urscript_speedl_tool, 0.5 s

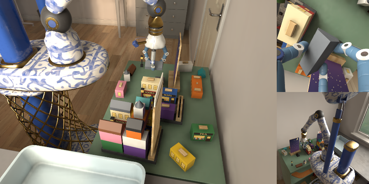R 68 485 778, 1 100 0, 21 -1 98, 49, tips 0 -37 146, 25 16 146, -25 16 146. Base. Camera 649, -1 65 76, 100 1 0

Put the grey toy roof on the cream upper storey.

speedl(in_tool([0.006, -0.116, 0.004, 0.01, 0.01, 0.04]), a=5)
rq_move(195)
set_thumb([0.000, 0.000, 0.000])
set_index([0.000, 0.000, 0.000])
set_middle([0.000, 0.000, 0.000])
set_base([0.000, 0.000, 0.000])
